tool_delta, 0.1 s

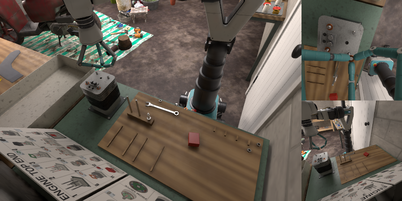R -234 461 547, 0 100 0, 73 0 68, 10, tips 0 -11 166, 10 5 167, -11 6 167. Base. Camera 662, -6 78 62, 100 7 0

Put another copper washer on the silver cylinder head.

R537483494501500504490t500503499i494497497m506498498 B500500500
